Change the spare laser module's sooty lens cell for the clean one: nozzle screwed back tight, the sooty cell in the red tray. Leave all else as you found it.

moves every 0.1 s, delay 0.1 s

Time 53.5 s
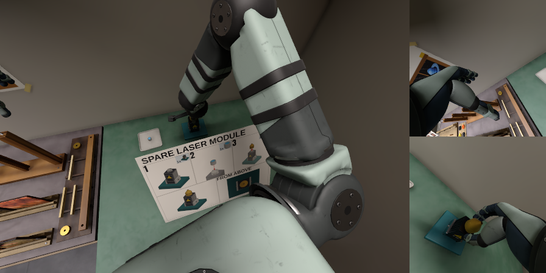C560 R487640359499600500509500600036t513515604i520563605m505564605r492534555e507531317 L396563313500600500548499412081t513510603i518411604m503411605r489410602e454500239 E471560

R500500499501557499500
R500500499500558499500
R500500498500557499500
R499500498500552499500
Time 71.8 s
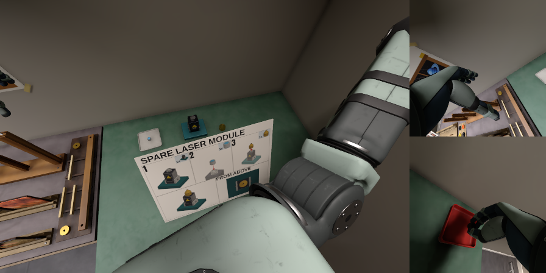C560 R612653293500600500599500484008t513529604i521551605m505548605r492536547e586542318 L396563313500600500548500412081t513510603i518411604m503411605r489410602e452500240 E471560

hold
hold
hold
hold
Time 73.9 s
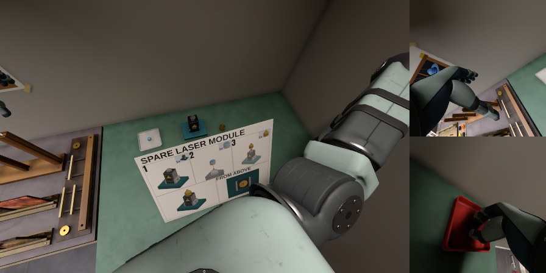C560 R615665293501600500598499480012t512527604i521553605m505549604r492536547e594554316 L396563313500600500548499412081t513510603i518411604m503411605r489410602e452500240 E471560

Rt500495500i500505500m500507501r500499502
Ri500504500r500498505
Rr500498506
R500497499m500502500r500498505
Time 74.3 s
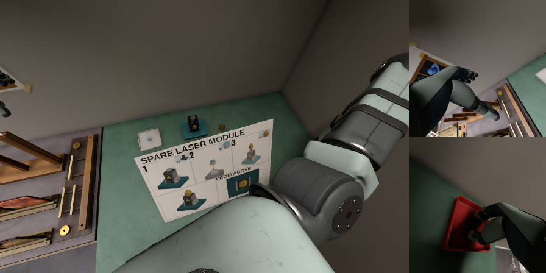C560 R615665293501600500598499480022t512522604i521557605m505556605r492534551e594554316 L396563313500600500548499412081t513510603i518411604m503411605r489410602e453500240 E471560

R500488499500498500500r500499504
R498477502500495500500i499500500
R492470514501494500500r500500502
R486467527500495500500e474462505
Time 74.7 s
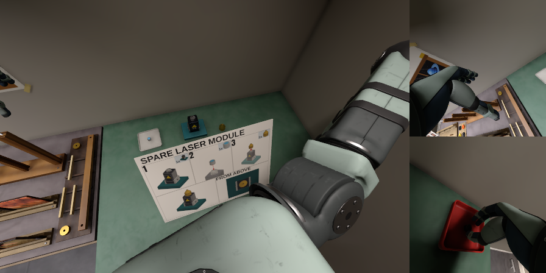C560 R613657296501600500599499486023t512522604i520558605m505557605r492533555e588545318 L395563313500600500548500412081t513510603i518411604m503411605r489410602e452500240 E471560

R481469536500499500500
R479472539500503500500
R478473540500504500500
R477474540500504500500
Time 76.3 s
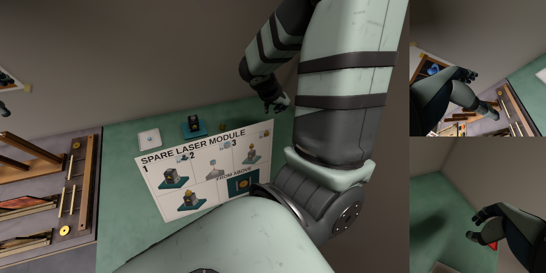C560 R555620353501600500596499528023t512522604i520558605m505557605r492533555e536514313 L396563313500600500548499412081t513510603i518411604m503411605r489410602e453500239 E471560

R447498507500472501500
R448500504500473501500
R448502502500472500500
R448504500500472501500
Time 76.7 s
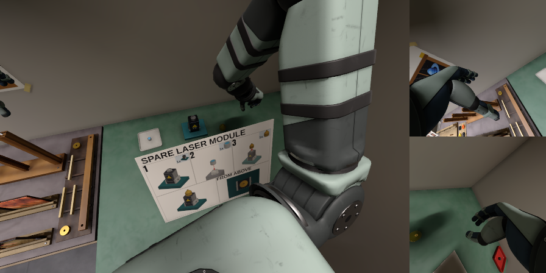C560 R532620356501600500576499565023t512522604i520558605m505557605r492533555e525513309 L396563313500600500548499412081t513510603i518411604m503411605r489410602e453500239 E471560

R447506498500472501500
R448508497500473501500
R447510496500473501500
R447511495500473501500
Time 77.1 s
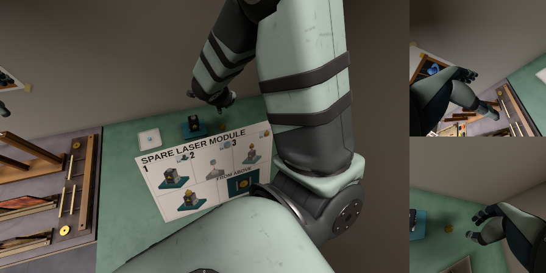C560 R509624355500600500543500590023t512522604i520558605m505557605r492533555e516515307 L396563313500600500548499412081t513510603i518411604m503411605r489410602e453500239 E471560

R448512494500473500500
R448513493500474501500
R448515492500475501500
R449515492500475501500
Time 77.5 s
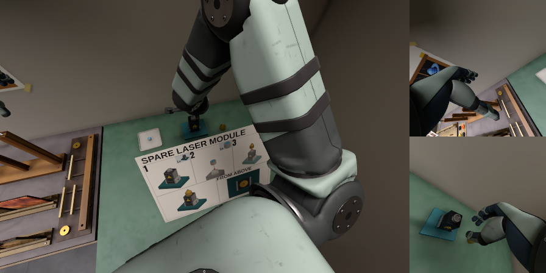C560 R486630352500600500506500600023t512522604i520558605m505557605r492533555e507520307 L396563313500600500548499412081t513510603i518411604m503411605r489410602e454500239 E471560

R450516491500476501500
R450517491500476501500
R450518491500476501500e488523511
R450519490500477501500e491525515
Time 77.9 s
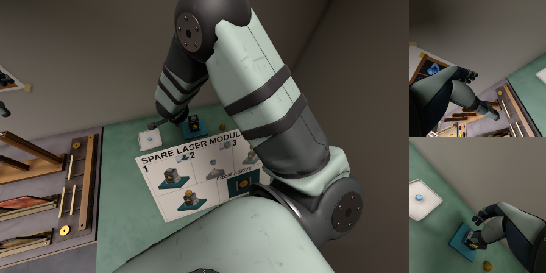C560 R464637349500600500469500595023t512522604i520558605m505557605r492533555e500528309 L396563313500600500548500412081t513510603i518411604m503411605r489410602e454500239 E471560

R452520490500477501500e492528516
R452521491500476501500e492531515
R454522491500476501500e491531511
R459522491500477500500e493534512
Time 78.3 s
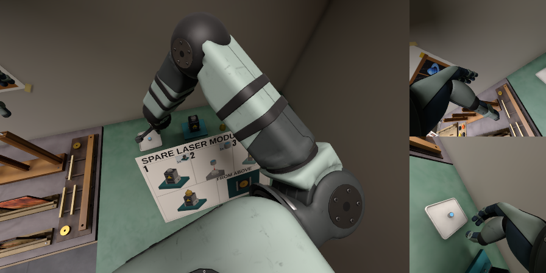C560 R443647345500600500439500579023t512522604i520558605m505557605r492534555e496541314 L396563313500600500548500412081t513510603i518411604m503411605r489410602e454500239 E471560

R471519493500480501500e497528511
R484513497500484501500e499520508
R495506499500490501500
R500501499
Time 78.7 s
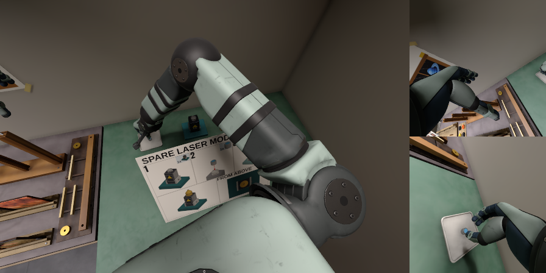C560 R434653343500600500422500562023t512522604i520558605m505557605r492534555e496549317 L396563313500600500548499412081t513510603i518411604m503411605r489410602e454500239 E471560

hold
hold
hold
hold
hold
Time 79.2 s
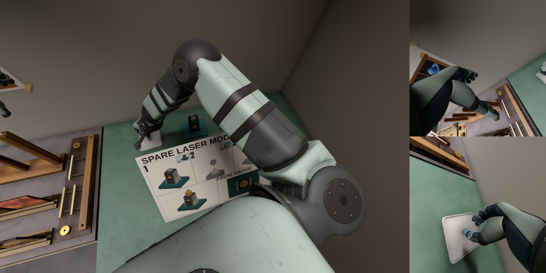C560 R434653343499600500422500562023t512522604i520558605m505557605r492534555e496549317 L396563313500600500548499412081t513510603i518411604m503411605r489410602e454500239 E471560

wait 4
R501500500
hold
hold
R501499499
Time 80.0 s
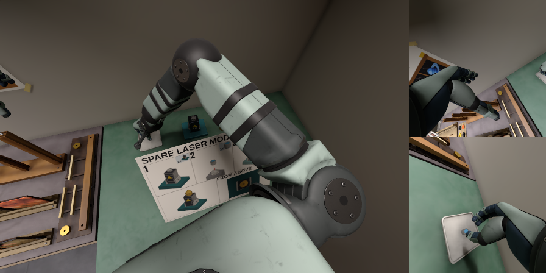C560 R434653343499600500422500562023t512522604i520558605m505557605r492534555e496549317 L396563313500600500548499412081t513510603i518411604m503411605r489410602e454500239 E471560

R502503502
R504511507
R504517508
R503519504
R501517501
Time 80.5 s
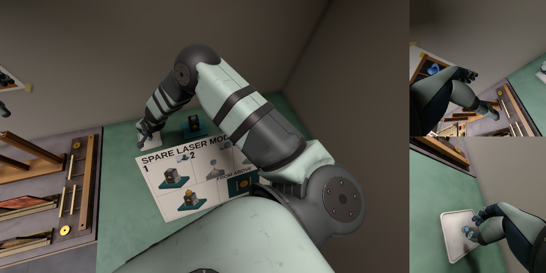C560 R435659346499600500422500562023t512522604i520558605m505557605r492534555e496555319 L396563313500600500548499412081t513510603i518411604m503411605r489410602e454500239 E471560

R501513499
R501508498
R501503499
hold
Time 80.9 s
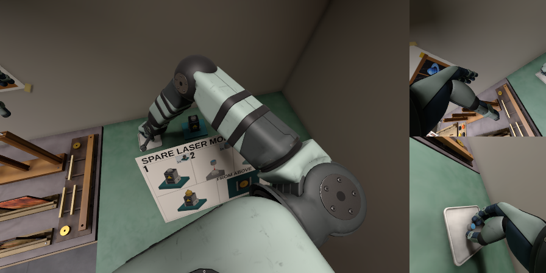C560 R436664346499600500422500562023t512522604i520558605m505557605r492534555e495558319 L396563313500600500548499412081t513510603i518411604m503411605r489410602e454500239 E471560

hold
R500499499t500501500i500499500m500499500
R500499498t500504500i500496500m500495500
hold
Rt500504500i500496500m500495500
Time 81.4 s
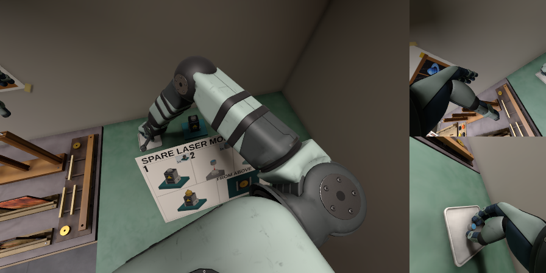C560 R435664346499600500422500562021t512523604i520556605m505556605r492534555e495558319 L396563313500600500548499412081t513510603i518411604m503411605r489410602e454500239 E471560

R501498499t500503500i500496500m500495500
R501496499t500503500i500496500m500495500
R501493500t500503500i500495500m500495500
R502491500t500499500i500499500m500499500
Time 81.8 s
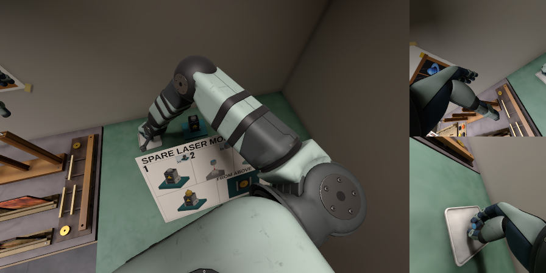C560 R435663346499600500422500562011t513526604i520551605m505549606r492534555e495557319 L396563313500600500548499412081t513510603i518411604m503411605r489410602e454500239 E471560

R505485501500496500500t501505498i500498499m500498498r500500499
R510478503500490500500t501512496i499496498m500496497r500500498
R524476507500484500500t501515495i499494498m500494497r500500497
R537478510500480500500t501513496
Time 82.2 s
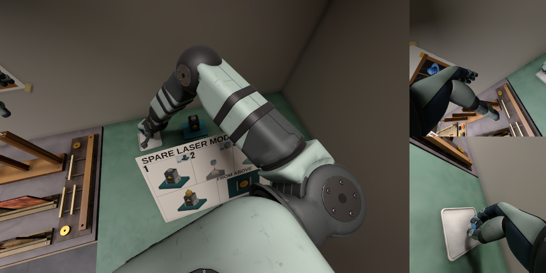C560 R438656347499600500416500554009t513528604i520551605m505548605r492534554e501549321 L396563313500600500548499412081t513510603i518411604m503411605r489410602e454500239 E471560

R544477510500477500500r500500498
R544474508499476501500r500500498
R543472507499477501500r500500498
R543472507500478500500i499493497r500500498
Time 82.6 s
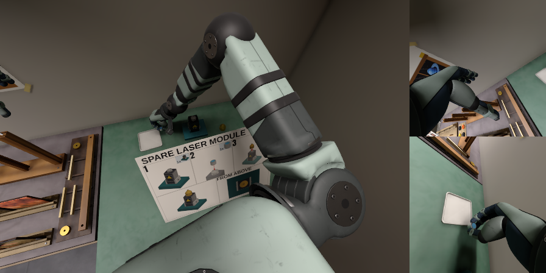C560 R456646351499600500403499523008t513529604i520551605m505548605r492534551e516539326 L396563313500600500548499412081t513510603i518411604m503411605r489410602e454500239 E471560

R544474508500480500500
R545477510499482500500r500500498
R544483511499483500500
R542489511500483500500
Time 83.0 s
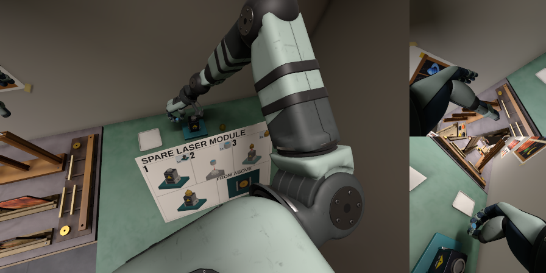C560 R475636355499600500400499494008t513528604i520550605m505548605r492534549e529533328 L396563313500600500548500412081t513510603i518411604m503411605r489410602e454500239 E471560

R531498509500486500500r500501499
R519505505500489499500
R509506502500494499500
hold
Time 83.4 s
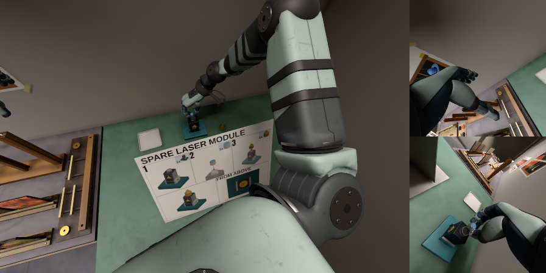C560 R487635359500600500403500475008t513528604i520550605m505548605r492534548e533536330 L396563313500600500548499412081t513510603i518411604m503411605r489410602e453500239 E471560

Rr500501499
hold
hold
hold
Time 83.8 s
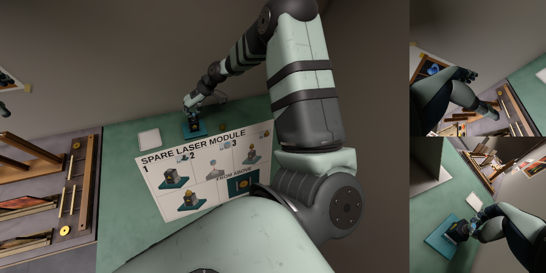C560 R487636359500600500403500475008t513528604i520550605m505548605r492535547e534536330 L396563313500600500548500412081t513510603i518411604m503411605r489410602e453500239 E471560

hold
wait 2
R498499498
hold
hold
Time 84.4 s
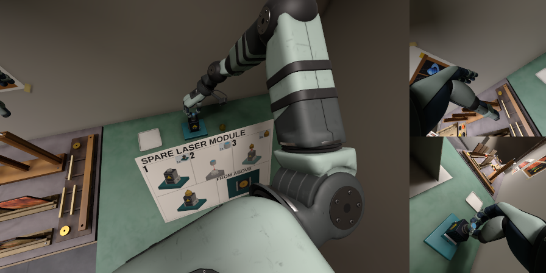C560 R486636359500600500403500475008t513528604i520550605m505548605r492535547e533536330 L396563313500600500548499412081t513510603i518411604m503411605r489410602e453500239 E471560

hold
R499503500
R498506501
R498507500
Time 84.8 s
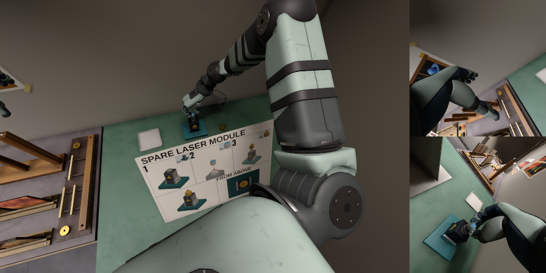C560 R486637359500600500403500475008t513528604i520550605m505548605r492535547e533537331 L396563313500600500548500412081t513510603i518411604m503411605r489410602e453500239 E471560

R500506499
R500505499
R500504499
hold
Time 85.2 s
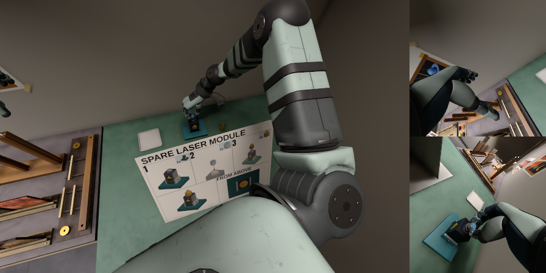C560 R486639359500600500403500475008t513528604i520550605m505547605r492535547e532539331 L396563313500600500548499412081t513510603i518411604m503411605r489410602e453500239 E471560

hold
hold
hold
hold
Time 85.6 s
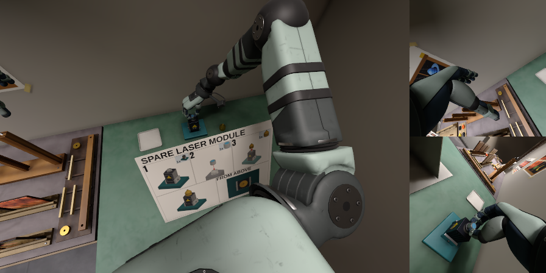C560 R486640359500600500403500475008t513528604i520550604m505547605r492535547e532539331 L396563313500600500548500412081t513510603i518411604m503411605r489410602e453500239 E471560

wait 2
R501500499
R501499499
R501499499
hold
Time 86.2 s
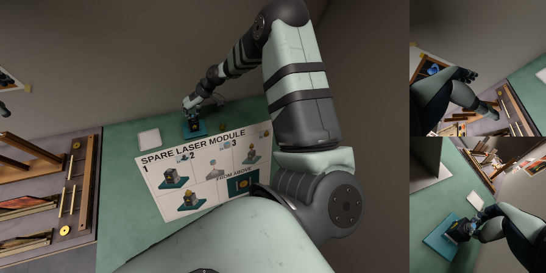C560 R486640359500600500403500475008t513528604i521550605m505547605r492535547e533539331 L396563313500600500548499412081t513510603i518411604m503411605r489410602e453500239 E471560

R501500499
hold
R500501499
R500502499
R500502499i498493498m500497499r500501500
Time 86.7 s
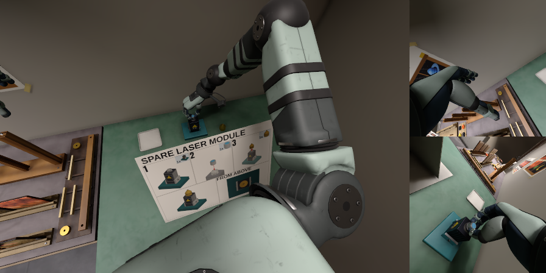C560 R486640360500600500403500475008t513528604i521550605m505547604r492535547e532539332 L396563313500600500548500412081t513510603i518411604m503411605r489410602e453500239 E471560

hold
hold
hold
hold
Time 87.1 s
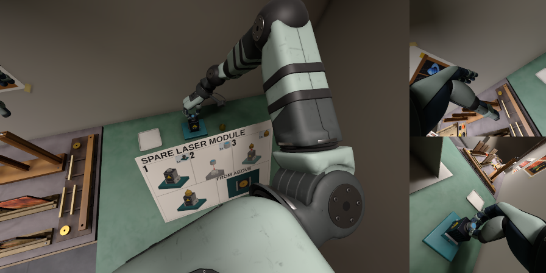C560 R486640360500600500403500475008t513528604i520551605m505547604r492536547e532540332 L396563313500600500548500412081t513510603i518411604m503411605r489410602e453500239 E471560

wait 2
Rt500506498i499496499m500499500
R501501499t499500500i500499500m500499500
R501500499t500499500i500501500m500501500
R501497499
R502487499t500500499i500501500m500502500
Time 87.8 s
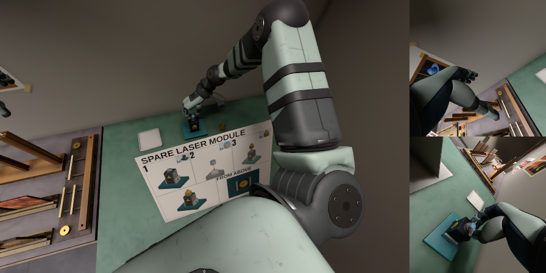C560 R486640360500600500403500475011t513526604i520552605m505547604r492536547e533539331 L396563313500600500548499412081t513510603i518411604m503411605r489410602e453500239 E471560

R505477499t500499500i500501500m500502500
R521476500500499500500t500495500i500505500m500506500
R538481500t500491501i500509500m500511501r500499504
R548490502500499501500t500488501i500511500m500514501r500498505
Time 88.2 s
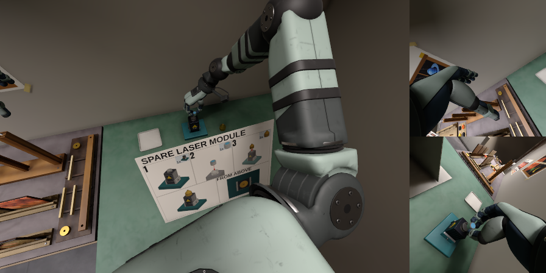C560 R493632360500600500403500474017t513524604i520555605m505552604r492536547e539532329 L396563313500600500548499412081t513510603i518411604m503411605r489410602e454500239 E471560

R550499503t500488500i500512500m500514501r500498506
R548512502499499500500t500491500m500510500r500499504
R542522501m500506500r500499503
R529534501500498500500
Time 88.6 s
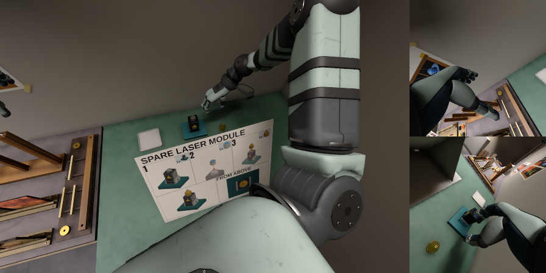C560 R513634361499600499404499473044t513511604i520568605m505567605r492534554e549535330 L396563313500600500548500412081t513510603i518411604m503411605r489410602e453500239 E471560

R516541500
R507537499r500500501
R502526498
R500513498
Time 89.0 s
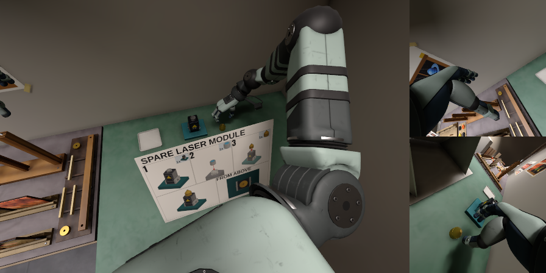C560 R520650361499600499404499471047t513510605i520569605m505569605r492533555e550547335 L396563313500600499548499412081t513510603i518411604m503411605r489410602e453500239 E471560

hold
hold
hold
hold
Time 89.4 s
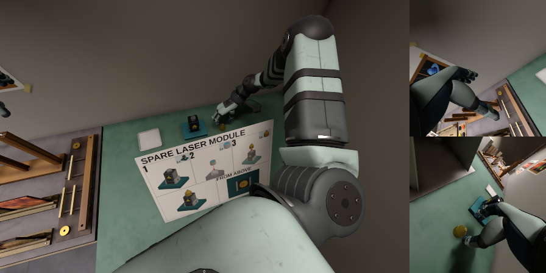C560 R520652362499600499404499471047t513509604i520569605m505569605r492534555e550548335 L396563313500600500548500412081t513510603i518411604m503411605r489410602e453500239 E471560

hold
hold
hold
hold
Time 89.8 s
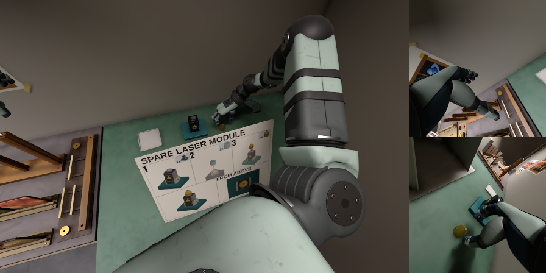C560 R520652361499600499404499471047t513509604i520569605m505569605r492534555e550548335 L396563313500600499548499412081t513510603i518411604m503411605r489410602e453500239 E471560

hold
R502486499
R506473500
R515462502500501500500
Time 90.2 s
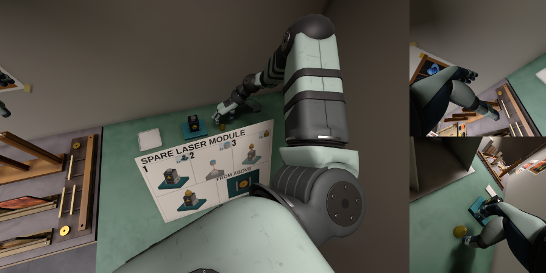C560 R520648362499600499404499471047t513509605i520569605m505569605r492534555e551544333 L396563313500600499548499412081t513510603i518411604m503411605r489410602e453500239 E471560

R526459504
R537461507500502499500
R543467508500502499500
R547473509500502500500
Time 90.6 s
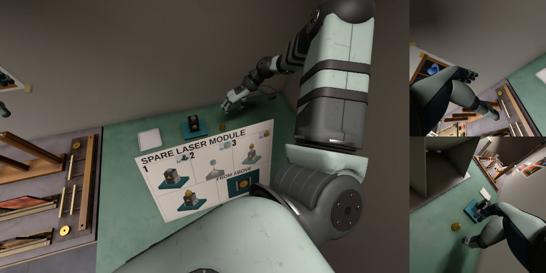C560 R533632365500600500403500474047t513509605i520569605m505569605r492534555e560534328 L396563313500600500548500412081t513510603i518411604m503411605r489410602e453500239 E471560

R548478510500502500500
R548482509500502500500
R545485508500502500500
R534489506
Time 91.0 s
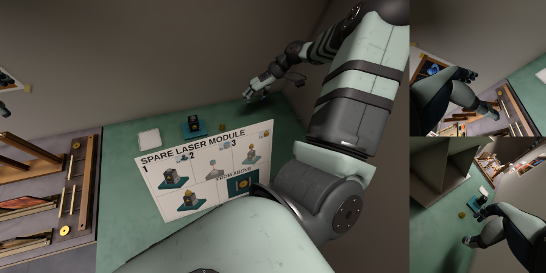C560 R554623369499600499403499477047t513509605i520569605m505569605r492534555e573536323 L396563313500600500548499412081t513510603i518411604m503411605r489410602e453500239 E471560

R521493503500501499500
R509496501
hold
hold
